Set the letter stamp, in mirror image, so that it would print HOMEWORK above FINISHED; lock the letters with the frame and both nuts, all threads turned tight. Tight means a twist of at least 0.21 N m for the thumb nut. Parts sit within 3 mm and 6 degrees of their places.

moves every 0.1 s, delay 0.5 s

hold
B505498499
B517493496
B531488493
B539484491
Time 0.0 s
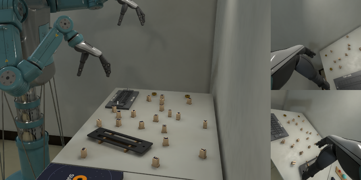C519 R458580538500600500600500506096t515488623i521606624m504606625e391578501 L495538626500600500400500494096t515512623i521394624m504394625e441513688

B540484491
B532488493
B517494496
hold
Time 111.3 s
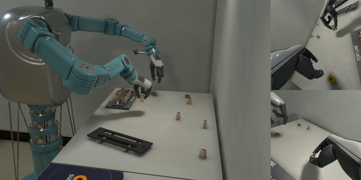C519 R508620583496592540599508490006t515531624i516559626m506545563e455572495 L529615635500600499448500585020t515478624i515429625m506456574e462550697

R484500560498503502500e503500564
R485499557498503502500e502490560
R489500544499502501500e501487546
R493502527499501501500e498492528
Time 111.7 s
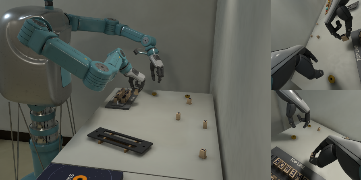C519 R502620609495593536598511485006t515531624i516559626m506545563e464578520 L529615635500600499448500585020t515478624i515429625m506456574e462550697

R497502512
hold
hold
R499509500500502499500
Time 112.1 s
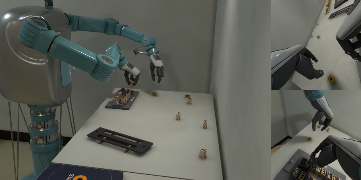C519 R495620634494594533597513480006t515531624i516559626m506545563e466577547 L529615635500600499448500585020t515478624i515429625m506456574e462550697

R499517500500504499500
R500518501500503499500
R500514500
R500509500
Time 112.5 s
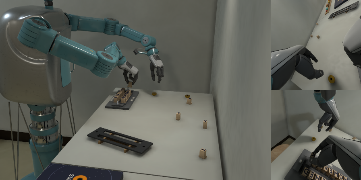C519 R494621639494594533597514479006t515531624i516559626m506545563e466575555 L529615635500600499448500585020t515478624i515429625m506456574e462550697

R501506500
hold
R502502501
hold
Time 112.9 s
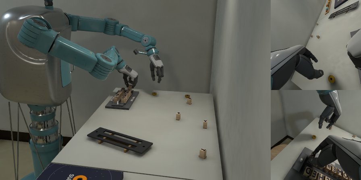C519 R493627639496594533596513475006t515531624i516559626m506545563e464577556 L529616635500600499448500585020t515478624i515429625m506456574e462550697

R502501501501500499500
R500502499505500495500
R497504496509500490500
R495505494511500488500e498512478
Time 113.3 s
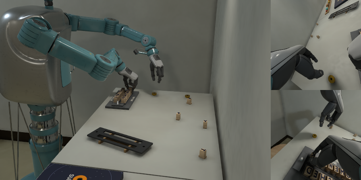C519 R494629639496594533596512475006t515531624i516559626m506545563e463579557 L529615635500600499448500585020t515478624i515429625m506456574e462550697

R494506494511501489500
R496504497507500493500
hold
hold
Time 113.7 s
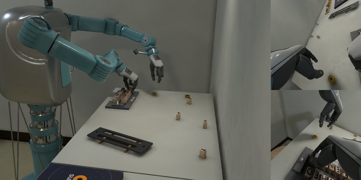C519 R494630639501593537597509476006t516531624i516558626m506545563e463580555 L529615635500600499448501585020t515478624i515429625m506456574e462550697

hold
hold
Rt501510498i502490497
R500500500t500503499i500497499
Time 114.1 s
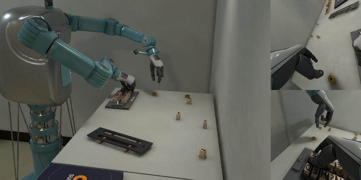C519 R493631638513587549597499476006t516531624i516559626m506545563e461584548 L529615635500600499448500585020t515478624i515429625m506456574e462550697

R500499500t500499500i500501500
Rt500499500
R501499500t500498500i500501500
Rt500498500i499502500
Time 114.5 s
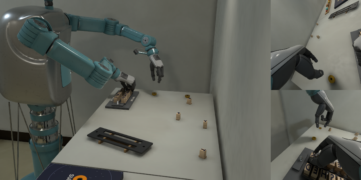C519 R493631638512587549597499476006t516531624i516559626m506545563e461584548 L529615635500600499448500585020t515478624i515429625m506456574e462550697

R502494500t500494500i499507500m500500502
R502489498t500492500i499510499m500501504
R501486491499498500500t500495500m500499505
R500485482498495500500t500499500m500498507
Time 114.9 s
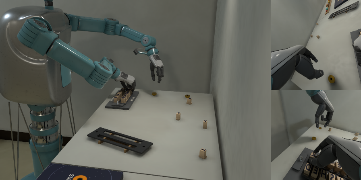C519 R493631638512587548597499476009t515529624i516561626m506545563e461584548 L529616635500600499448500585020t515478624i515429625m506456574e462550697

R499488467497491501500t500501500m500499505e510487462
R498492453495488501500e509484447
R497496444494485501500m500500502e504482439
R497499442493484501500m500500502e498479436
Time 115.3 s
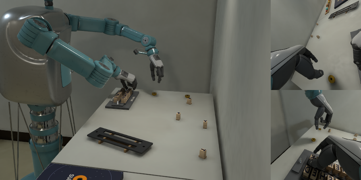C519 R493627636512587548597499477020t515522624i515569625m506546566e463583546 L529615635500600499448501585020t515478624i515429625m506456574e462550697

R497500441493483501500e492476437
R496500440493483500500m500500502e487474439
R497499440493484500500e482472442
R497500441493484499500e477471447
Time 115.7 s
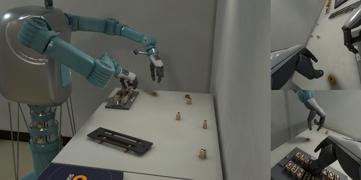C519 R493623621505589544600499491020t515523624i515571625m507544571e466579532 L529616635500600499448501585020t515478624i515429625m506456574e462550697

R496500442494484499500m500500501e473470451
R496500441494484499500e470470456
R497499441493484498500e467471461
R497499441493484497500e466472467
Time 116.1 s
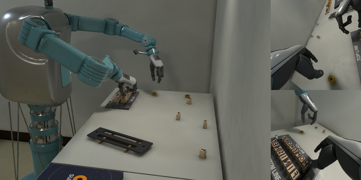C519 R491623595495594535599499516020t515523624i515571625m507544573e463569505 L529616635500600499448501585020t515478624i515429625m506456574e462550697

R496500441494484497500e466472472
R496500441494484497500e466476477
R496500443494484497500
R496500445494484496500
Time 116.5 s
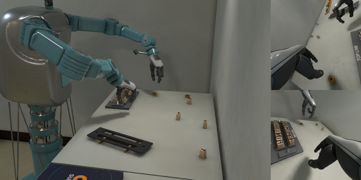C519 R489623569490597524592499538020t515523624i515571625m507544574e452557484 L529616635500600499448501585020t515478624i515429625m506456574e462550697

R497500447495485496500
R496501447495485496500
R495501447495484496500
R495502447496484496500
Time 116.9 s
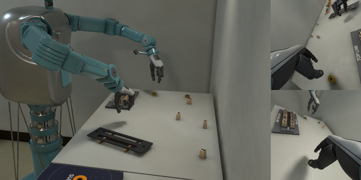C519 R488623544491599514581499559020t515523624i515571625m507544574e437545471 L529615635500600499448501585020t515478624i515429625m506456574e462550697

R496505457497487496500
R498509472497492497500
R499508485498495499500
hold
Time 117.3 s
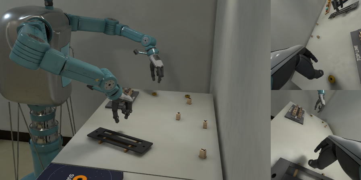C519 R487623520495600505566500575020t515523624i515571625m507544574e423542465 L529616635500600499448501585020t515478624i515429625m506456574e462550697

hold
R500501501
hold
hold
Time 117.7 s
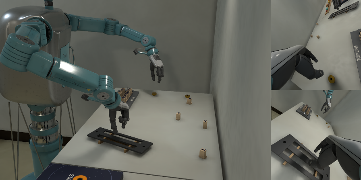C519 R486626504500600500554500584020t515523624i515571625m507544574e416543463 L529615635500600499448500585020t515478624i515429625m506456574e462550697

Lt500504501i500494502m500500505
Lt500515502i502486502m499497522
Lt500526501i504476501m498475543
Lt501527499i505473498m499447545
